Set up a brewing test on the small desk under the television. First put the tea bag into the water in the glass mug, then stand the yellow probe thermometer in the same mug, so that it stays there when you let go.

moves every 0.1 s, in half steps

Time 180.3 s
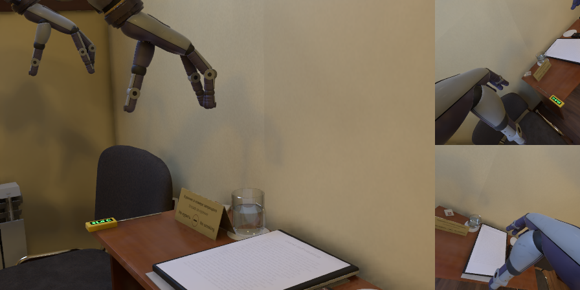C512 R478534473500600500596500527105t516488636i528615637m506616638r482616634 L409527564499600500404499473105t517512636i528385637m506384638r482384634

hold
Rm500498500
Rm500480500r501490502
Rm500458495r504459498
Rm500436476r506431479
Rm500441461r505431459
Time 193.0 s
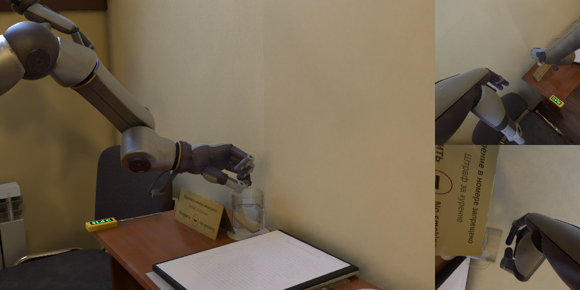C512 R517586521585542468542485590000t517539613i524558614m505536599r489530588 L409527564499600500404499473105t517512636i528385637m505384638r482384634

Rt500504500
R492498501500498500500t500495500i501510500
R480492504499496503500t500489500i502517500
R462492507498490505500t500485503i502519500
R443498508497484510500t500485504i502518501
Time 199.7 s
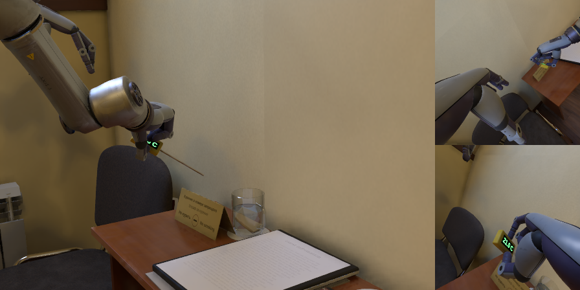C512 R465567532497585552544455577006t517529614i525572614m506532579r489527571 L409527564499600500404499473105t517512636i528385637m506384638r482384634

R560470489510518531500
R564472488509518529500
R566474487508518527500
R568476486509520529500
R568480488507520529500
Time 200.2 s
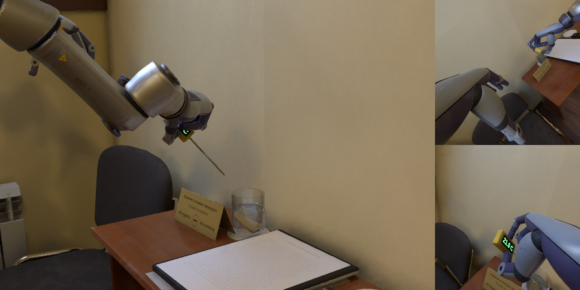C512 R482559529483578560567464565006t517529613i525572614m506532579r489527571 L409527564499600500404499473105t517512636i528385637m506384638r482384634

R569484490507520528500
R568490488505520524500
R564496488504518520500
R552504490501514514500
R535510495501510508500
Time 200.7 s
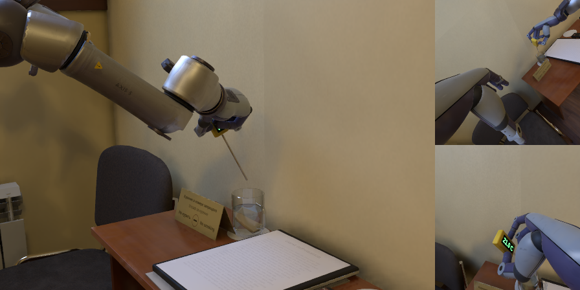C512 R499557526478572566583479552006t517529613i525572614m506532579r489527571 L409527564499600500404499473105t517512636i528385637m505384638r482384634

R516508498501506504500
R506504500
hold
hold
R503510492495490493500
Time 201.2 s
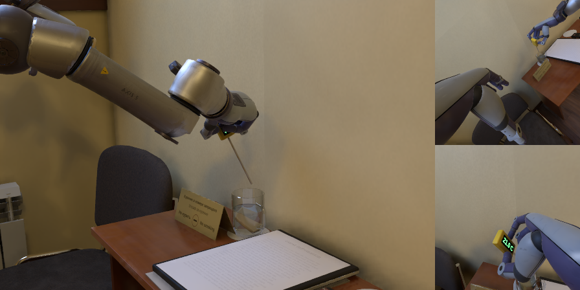C512 R501558526478571567585480549006t517529613i525572614m506532579r489527571 L409527564499600500404499473105t517512636i528385637m506384638r482384634

R507524484489482489500
R509546486
R506562493497496499500
R507574497
R508570499
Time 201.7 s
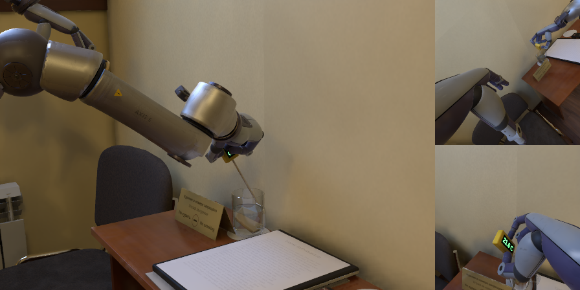C512 R503571523476576561579479558006t517529613i525572614m505532579r489527571 L409527564499600500404499473105t517512636i528385637m506384638r482384634

R506556498
R502536499
R500524500
R500518500
R500512500
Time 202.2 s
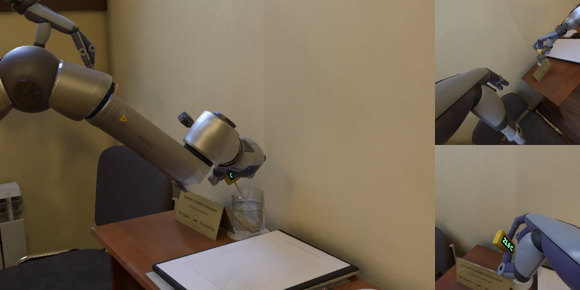C512 R504582523476575561579479557006t517529613i525572614m505532579r489527571 L409527564499600500404499473105t517512636i528385637m506384638r482384634

R500506500
hold
hold
R500500500
hold
Rt501508497i500494498m500500499
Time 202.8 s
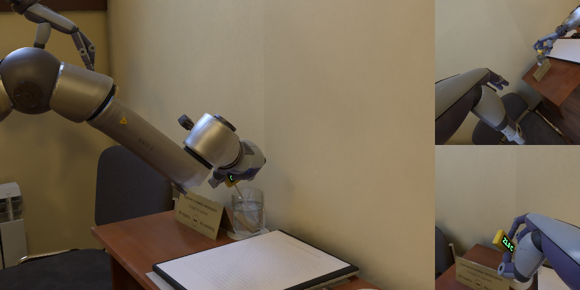C512 R504583523476575561579479557006t517529613i525572614m505532579r489527571 L409527564499600500404499473105t517512636i528385637m505384638r482384634

Rt500503499i500498499
Rt500499500i500501500m500500501
Rm500500501
Rt500498500i500502499
Rt500497501i500502500
